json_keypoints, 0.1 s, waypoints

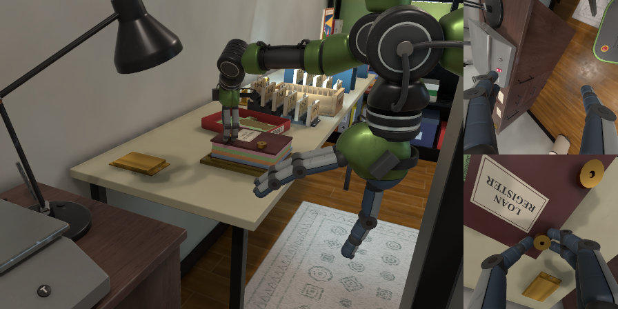R 388 -408 891, -1 1 -100, -28 96 1, 22, tips 0 -19 146, 12 19 147, -12 19 146. L 233 219 1014, 59 -1 -81, -81 0 -59, 126, tips 0 75 145, 12 -74 147, -12 -74 147. Base. Camera 306 674 1286, 6 -92 -39, -100 -8 3
{"right": {"points": [389.6, -408.6, 1011.5, 393.8, -427.8, 891.3, 382.2, -387.8, 891.7], "thumb": [0.0, -19.4, 145.6], "index": [11.5, 19.2, 146.7], "middle": [-11.5, 19.5, 146.5]}, "left": {"points": [161.9, 220.4, 1110.8, 173.6, 219.0, 970.8, 291.6, 219.3, 1056.9], "thumb": [0.0, 75.2, 145.4], "index": [11.5, -74.1, 146.5], "middle": [-11.5, -74.1, 146.5]}, "base": [0.0, 0.0, 0.000]}

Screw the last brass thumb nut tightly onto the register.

{"right": {"points": [389.1, -407.8, 1011.8, 398.5, -423.0, 891.7, 378.7, -392.4, 891.8], "thumb": [0.0, -16.9, 145.2], "index": [11.5, 17.1, 146.8], "middle": [-11.5, 17.4, 146.5]}, "left": {"points": [161.2, 219.9, 1110.5, 174.0, 219.5, 970.6, 291.3, 219.2, 1057.7]}, "base": [0.1, -0.7, 0.000]}
